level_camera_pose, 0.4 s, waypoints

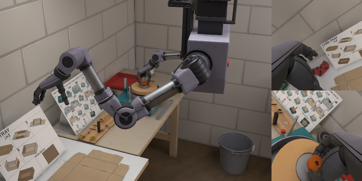R 46 1030 2296, 1 100 0, -99 1 13, 34, tips 15 22 124, 23 70 125, 5 72 125, -11 40 60, -27 38 55. L -345 675 1330, 0 100 0, 97 0 -23, 96, tips 15 12 123, 26 -105 124, 5 -106 125, -16 -106 122, -40 -102 103. Base. Camera 1202, -1 43 90, 100 1 0
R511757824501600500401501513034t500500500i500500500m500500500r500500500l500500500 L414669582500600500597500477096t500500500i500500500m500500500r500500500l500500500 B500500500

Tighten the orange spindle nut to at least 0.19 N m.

R511757824501600500433501575019t501516496i500493498m500492498r500502496l500501497
